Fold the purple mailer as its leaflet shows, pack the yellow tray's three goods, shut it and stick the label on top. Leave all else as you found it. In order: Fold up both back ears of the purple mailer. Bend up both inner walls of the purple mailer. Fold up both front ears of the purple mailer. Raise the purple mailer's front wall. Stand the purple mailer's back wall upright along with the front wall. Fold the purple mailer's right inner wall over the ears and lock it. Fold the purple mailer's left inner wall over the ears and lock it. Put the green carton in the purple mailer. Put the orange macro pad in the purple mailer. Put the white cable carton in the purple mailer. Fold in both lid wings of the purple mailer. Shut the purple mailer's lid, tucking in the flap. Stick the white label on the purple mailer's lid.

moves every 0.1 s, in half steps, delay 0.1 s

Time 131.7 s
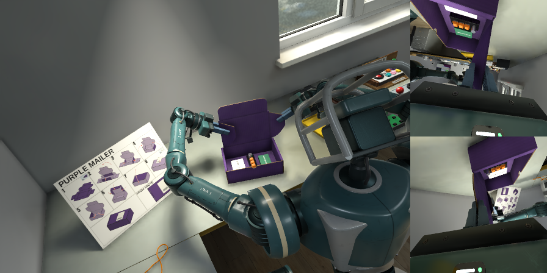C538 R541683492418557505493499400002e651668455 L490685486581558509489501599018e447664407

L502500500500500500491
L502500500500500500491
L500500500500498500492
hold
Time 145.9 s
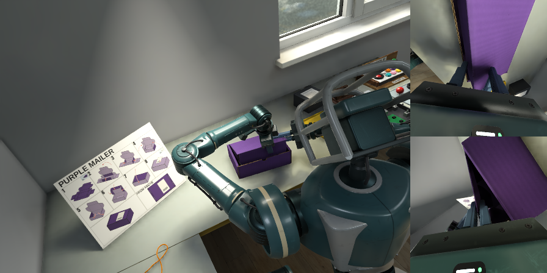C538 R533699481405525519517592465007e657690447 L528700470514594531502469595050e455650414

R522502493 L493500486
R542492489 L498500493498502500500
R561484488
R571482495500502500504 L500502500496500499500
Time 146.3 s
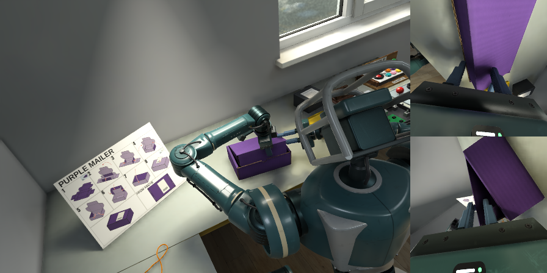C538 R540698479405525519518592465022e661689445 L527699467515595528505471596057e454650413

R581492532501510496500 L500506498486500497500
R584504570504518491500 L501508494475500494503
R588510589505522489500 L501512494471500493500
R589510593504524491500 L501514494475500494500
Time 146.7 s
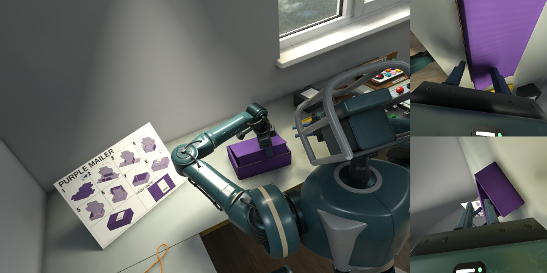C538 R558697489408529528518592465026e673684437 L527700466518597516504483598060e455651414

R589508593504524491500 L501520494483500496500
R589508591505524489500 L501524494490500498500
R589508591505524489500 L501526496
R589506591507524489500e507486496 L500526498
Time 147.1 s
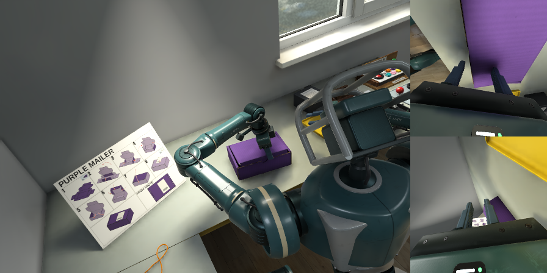C538 R578699509418534545519592465026e678682432 L527705465520598505504494600060e457654416

R591508590505524489500e504484501 L500524500
R591508590505524489500 L500518500
R591508590505524489500 L500512500
R585510590504524491500
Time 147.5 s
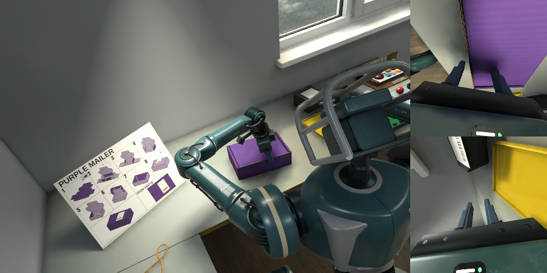C538 R598700528430538560520591465026e678680432 L528708465520598506504493600060e456656416

R561518589504520493500
R532528580504514493500
R511522548503508497500
R502508517
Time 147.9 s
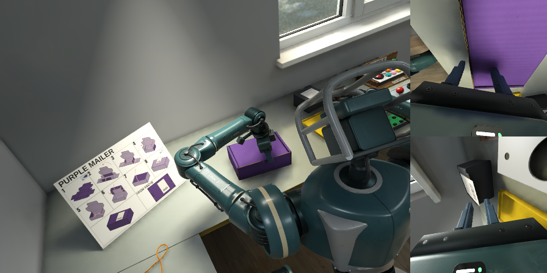C538 R610704546440540569520591465026e673682438 L528708465520598506504493600060e456656416

hold
hold
hold
R486504523 L500476498
R473506543 L496448501496500501462
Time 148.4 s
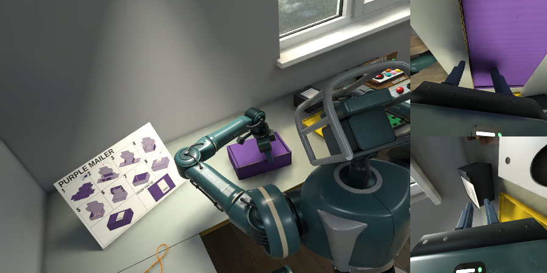C538 R610705547440540570520592465026e671683439 L528708465520598506504493600060e456656416

R470504538 L466454521496500507500
R481500526 L431482539494498515500
R490496514 L416494548496498517500
R497492505500500500474 L416498550496498517500
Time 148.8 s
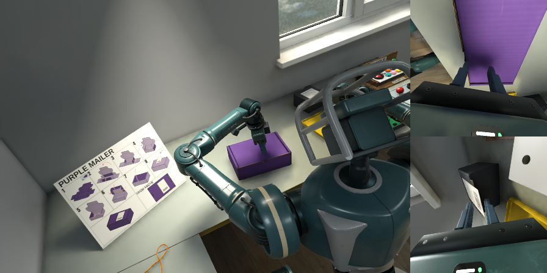C538 R605706554440540570520591465026e663685445 L520700469515599503504496600037e457652416

R500492500 L416496548496498517500e511486507
R500494500 L421496545496498517500e515482508
R500496500 L452498528e511490507
R500496500499500498500 L484500508e501502502
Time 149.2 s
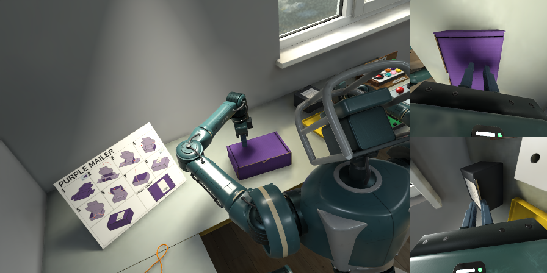C538 R604704555440540570520591465007e663684446 L502700480502600500502500600022e459650417

R500482500495500497500 L500500502501500502500
R500464500489500493500
R501438496479500487500
R499416494471502483500
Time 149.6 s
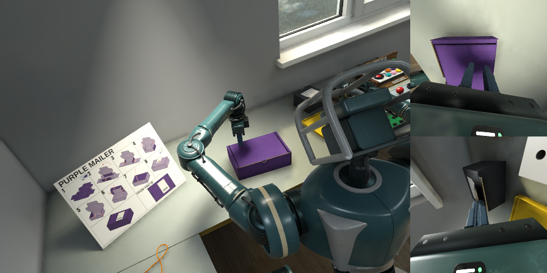C538 R604700555441545568522589461000e662680447 L500700481500600500502500600022e460650418

R481424477473504485500
R457448455480504489500
R433474435491506494500
R418492423498508500500
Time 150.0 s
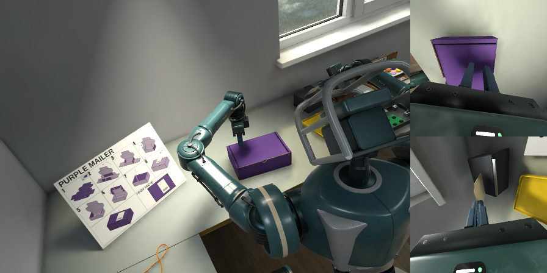C538 R600684550448562559530577444000e659667451 L500700481500600500502500600022e460650418

R411502419500506502500
R411500419500506502500
R411500417498508501500e487486509
R411500417498508500500
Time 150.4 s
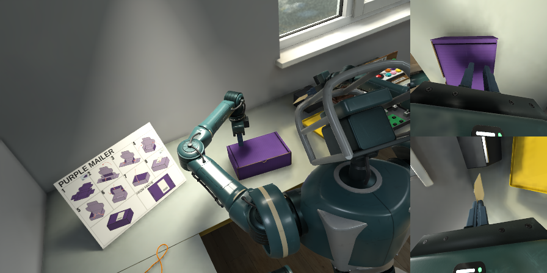C538 R581683532452563561528577442000e662666450 L500700481500600500502500600022e460650418

R411502419498508500500
R411502419500508502500
R411500419500508502500
R412500419498508500500
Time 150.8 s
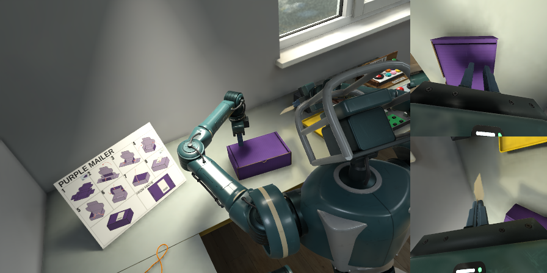C538 R561683514457563564524577441000e655664454 L500700481500600500502500600022e460650418

R413500417498508500500
R412500419500508500500
R412500419500508500500
R412500419500508500500
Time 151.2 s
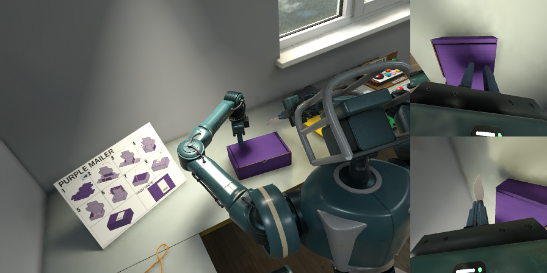C538 R542683496461563567520577439000e637663460 L500700481500600500502500600022e460650418

R411500419500508500500
R417500425500508502500
R450500453
hold
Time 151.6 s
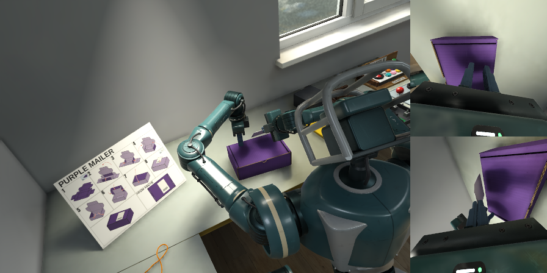C538 R523683479465563569516577438000e613660462 L500700481500600500502500600022e460650418

hold
hold
hold
R501516504
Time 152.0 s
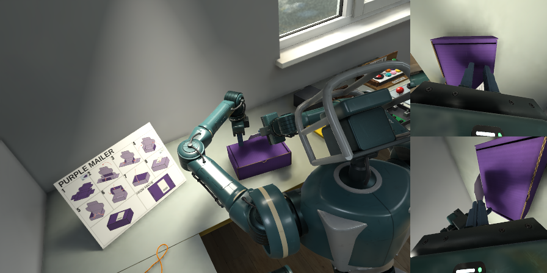C538 R521683477465563569515577438000e611660462 L500700481500600500502500600022e460650418

R502530507
R505534497
R506532485 L504500501
R505534479 L528500505
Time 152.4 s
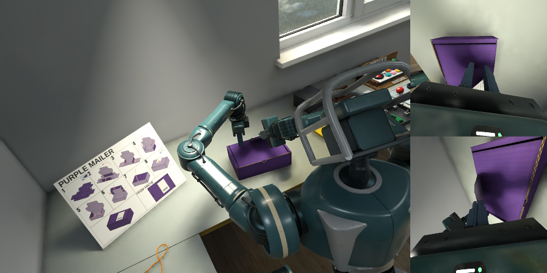C538 R521688477465563569515577438000e612663462 L500700481500600500502500600022e460650418

R505538479 L553502511
R505540481 L566504516
R504538484 L568510516
R503532488 L558522514
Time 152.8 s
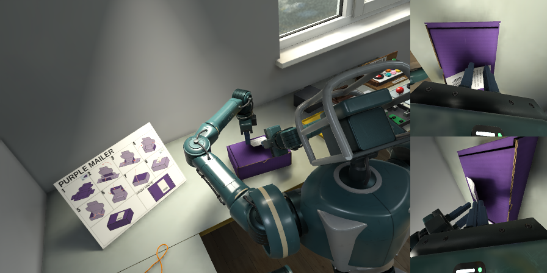C538 R522696473465563569515577438000e611667462 L510700483500600500502500600022e466650422

R502524492 L543534510
R501514496e500496500 L521536505
Re498494500 L506530501
L500516500
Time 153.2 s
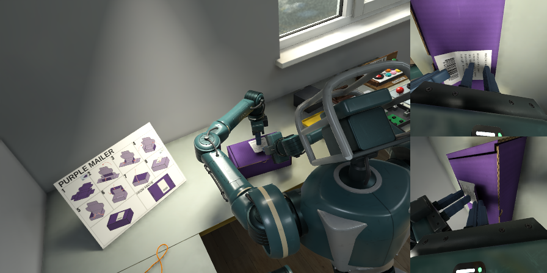C538 R523702471465563569515577438000e611669462 L519706485499600500502500600022e472653426

R500500500498500500510
hold
hold
hold
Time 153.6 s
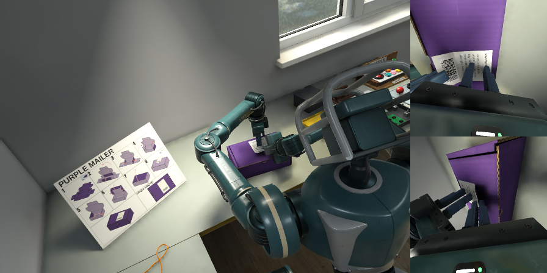C538 R523702471465563569515577438009e611669462 L519707485500600500502500600022e472653426

R500498498
R505488487
R513478479500500500540 L498508500
R530474485500500500540 L499492494
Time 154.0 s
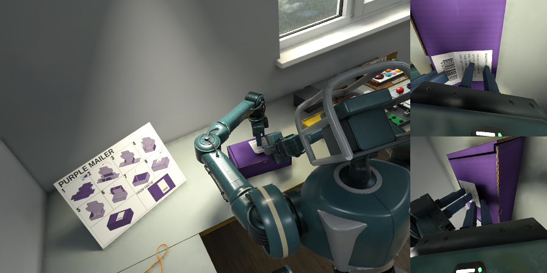C538 R523701470465563569515577437010e611668462 L519707485500600500502500600022e472653426

R548472499500500500540 L502476482
R562470509500500500540 L511474455
R570470515500502500533 L518488432
R576470518 L513508446
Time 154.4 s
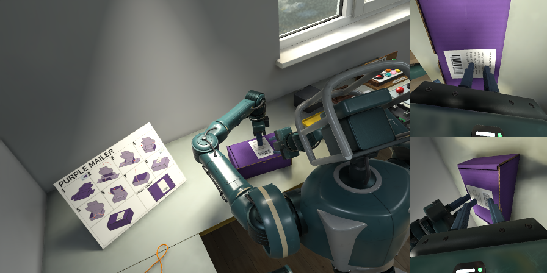C538 R533695469465563569515577438046e620665462 L520704480500600500502500600022e469651425

R570472517500500498500 L507522471e487502493
R543484510 L503526488e496504499
R514496503 L501520496
L499512498
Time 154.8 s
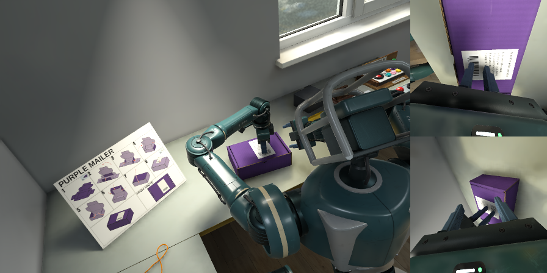C538 R547689472465563569515577438070e635663461 L522707472499600500502500600022e466651422

L498508500498502500500
hold
hold
L500472500
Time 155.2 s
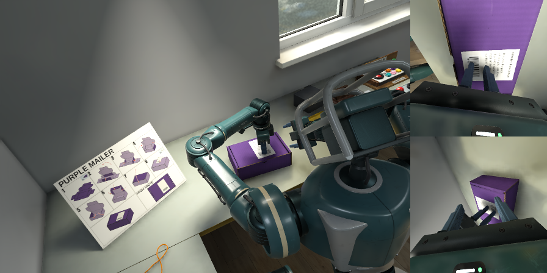C538 R547689472466563569515577438070e635663461 L522708472500600500503500600022e465652422

L495440497498500500540
L469438491500500500540
L439458481500500500540
L423468479500500500540
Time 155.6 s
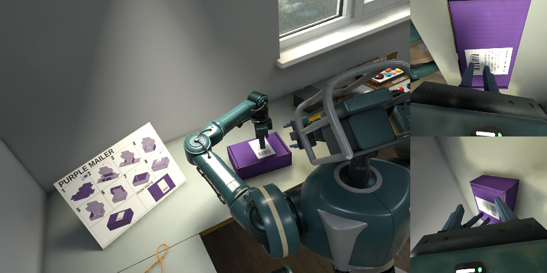C538 R547689472466563569515577438070e635663461 L520698471500600500503500600022e464648420

L423468477500500500540
L425468478500500500540
L425470478500500500538
L425470478
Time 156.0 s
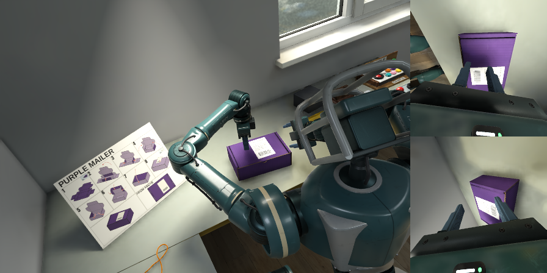C538 R547689472466563569515577438070e635663461 L503691467500600500503500600040e453646411

L429470479e469490458
L456482487
hold
hold
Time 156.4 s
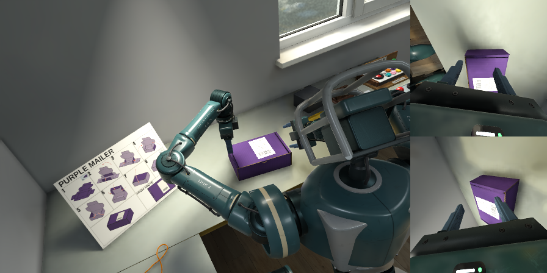C538 R547689472466563569515577438070e635663461 L489686462500600500503500600069e446645402

hold
hold
hold
hold
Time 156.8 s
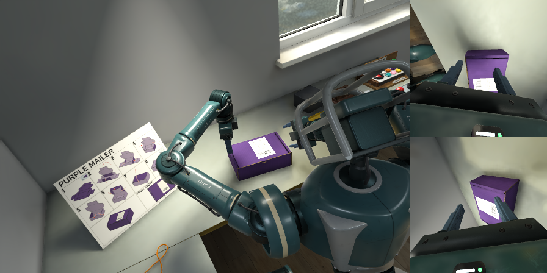C538 R547689472466563569515577438070e635663461 L489686463500600500503500600069e446645402

hold
hold
hold
hold
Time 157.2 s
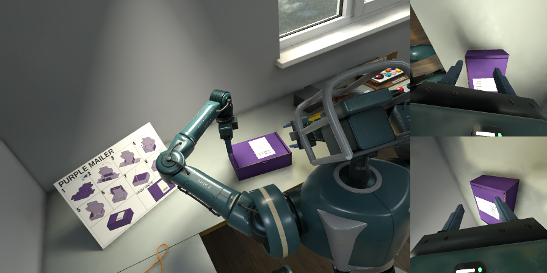C538 R547689472466563569515577438070e635663461 L489686463500600500503500600069e446645402

hold
hold
hold
hold
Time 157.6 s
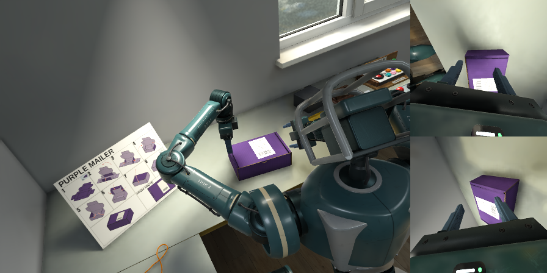C538 R547689472466563569515577438070e635663461 L489686463500600500503500600069e446645402

done
